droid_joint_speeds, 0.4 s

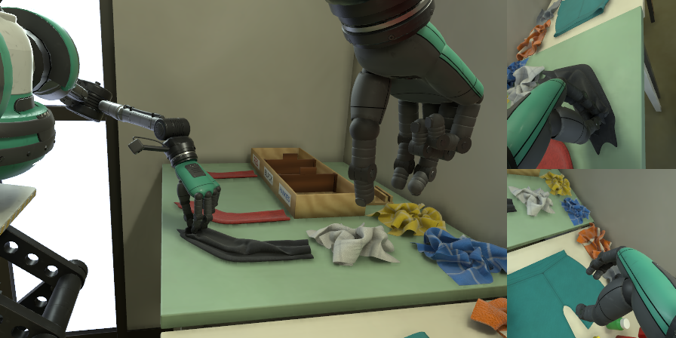R joints -4 103 23 101 112 -61 -12, 503 -380 278, -1 1 -100, 89 45 0, 49, tips 15 15 125, 23 79 126, 6 79 126, -10 40 66, -22 39 59. L joints 32 69 -47 131 64 -50 -4, 375 139 23, -1 0 -100, -54 84 0, 0, tips 18 -43 122, 21 -57 125, 6 -53 123, -10 -43 58, -22 -41 53. Torso joints 220. Base. Camera 312 -685 377, 22 94 -26, 98 -21 4

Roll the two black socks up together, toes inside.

[0.00, 0.00, 0.00, 0.00, 0.00, 0.00, 0.00, 0.49, 0.000, 0.000, 0.000, 0.000, 0.000, 0.000, 0.000, 0.000, 0.000, 0.000, 0.000, 0.000, 0.000, 0.000, 0.000, -0.03, 0.06, 0.01, 0.02, 0.03, 0.04, -0.02, 0.77, -0.004, 0.041, 0.010, 0.006, -0.031, 0.006, 0.002, -0.027, 0.006, 0.000, 0.003, 0.006, -0.001, 0.001, 0.006, 0.000, 0.000, 0.000, 0.000]
